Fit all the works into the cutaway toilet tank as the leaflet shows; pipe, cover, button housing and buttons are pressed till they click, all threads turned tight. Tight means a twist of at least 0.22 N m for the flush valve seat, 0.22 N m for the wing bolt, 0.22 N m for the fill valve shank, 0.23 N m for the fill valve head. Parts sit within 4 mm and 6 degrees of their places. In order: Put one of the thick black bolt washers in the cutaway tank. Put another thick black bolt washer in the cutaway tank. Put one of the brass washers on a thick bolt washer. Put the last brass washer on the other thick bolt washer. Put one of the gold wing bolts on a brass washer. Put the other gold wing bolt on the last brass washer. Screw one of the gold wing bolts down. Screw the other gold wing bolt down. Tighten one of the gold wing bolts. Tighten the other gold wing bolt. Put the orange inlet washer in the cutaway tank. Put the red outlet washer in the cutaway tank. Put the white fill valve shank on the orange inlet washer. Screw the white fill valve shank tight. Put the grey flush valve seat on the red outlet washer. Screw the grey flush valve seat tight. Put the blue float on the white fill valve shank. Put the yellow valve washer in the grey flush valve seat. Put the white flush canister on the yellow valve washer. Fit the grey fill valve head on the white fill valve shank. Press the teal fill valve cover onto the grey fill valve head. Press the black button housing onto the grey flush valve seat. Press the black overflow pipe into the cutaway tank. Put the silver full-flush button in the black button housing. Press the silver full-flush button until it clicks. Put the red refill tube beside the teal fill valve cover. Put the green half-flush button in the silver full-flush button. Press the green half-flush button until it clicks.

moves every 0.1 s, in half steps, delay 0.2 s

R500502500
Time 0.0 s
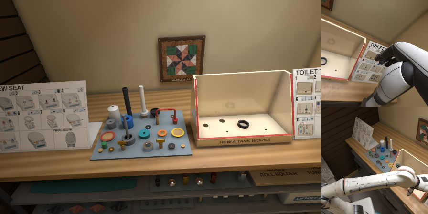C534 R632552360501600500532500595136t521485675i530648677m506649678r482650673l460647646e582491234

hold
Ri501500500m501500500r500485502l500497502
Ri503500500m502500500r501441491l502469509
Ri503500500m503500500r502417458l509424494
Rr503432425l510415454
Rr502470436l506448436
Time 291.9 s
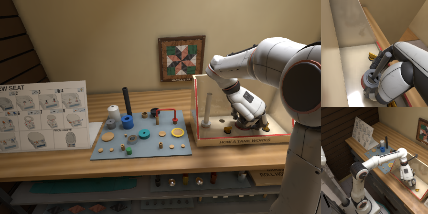C534 R587617396512594530579510439055t522529677i534605678m509606679r486557586l470557578e554525293

R508500497500404502500t500496500i500503500m500503500
R508500497502406502500
R508500499502412500500m500500499r500500503l500500502
R506500500502424500500t499499500l500499502
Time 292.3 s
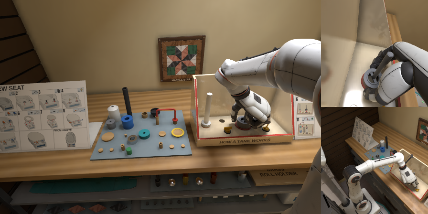C534 R587617396492595530599511494061t522526677i534608678m509609679r486557587l470557578e555522274

R504498502502436500500t499503500i500497500m500497500r500500506l500499506
R504498502504454500500t499506500i500494500m500495500
R504500502504472500500i500494500m500499500
R504500500502484500500t500505500i500493500m500501500
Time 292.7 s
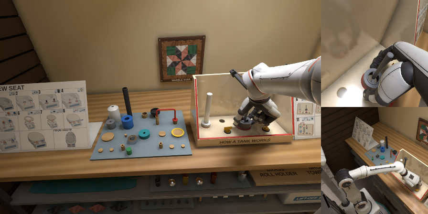C534 R587617396477595521588511545060t521526677i534607678m509608678r486557592l470556583e554522267

R502500500502492500500t500502499i499498499m500498499
R500502498502504500500t500507499i499496499m500495499r499500498l500500498
R500502498500518500500t501512498i499494499m500493499r500500496l501500496
R498500496500536500500t501513498i499493499r500500496l501501496
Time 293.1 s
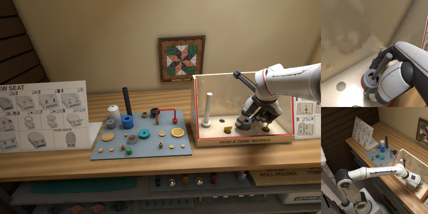C534 R588617396475595520583511554054t521529677i534603678m509606678r486557593l470556584e553522267

R496502496500550500500t501513498i499492499m500493499r500500496l501501496
R496502496498562498500r500500496l501501497
R494502497498574498500r500501496l501501497
R494502499498582500500i499492498m499493498r500501496l500501497
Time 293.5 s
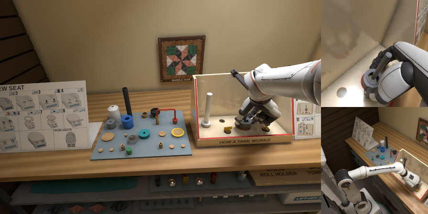C534 R588617396482595527596510527052t521531677i534603679m509605678r486557588l470557579e554522269

R492502499498592500500
R492502499498594500500r499501496l500501497
R492502501498578500500
R494502500498556502500r499501497l500501497
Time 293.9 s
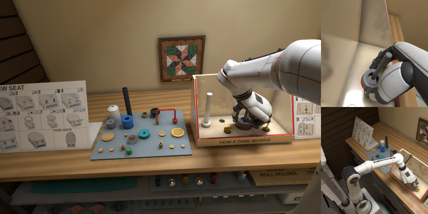C534 R587617396503595533593510464052t522531677i534603678m509605678r486558584l470558576e554524288

R496502498498528502500
Rt500512498r500502498
R498500498500500500500
hold
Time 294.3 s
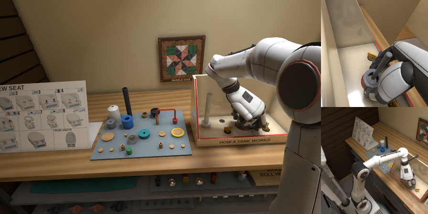C534 R587617396513595529575510434052t522531677i534603678m509605678r486559580l469559573e554526297

hold
R500502498500500500500
hold
hold
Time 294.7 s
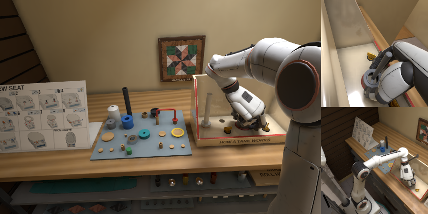C534 R587617396514594530574510434052t522531677i534603678m509605678r486560580l469559572e553526297

hold
R500502500500500500500
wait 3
R498502498t499511498i499493499m500494498r500501499
R498500496498496502500t500505499i500497499m500497499r500501500
R500500496498476502500t500499500i500501500m500501500r500499500
R502502496500452500500r500499500
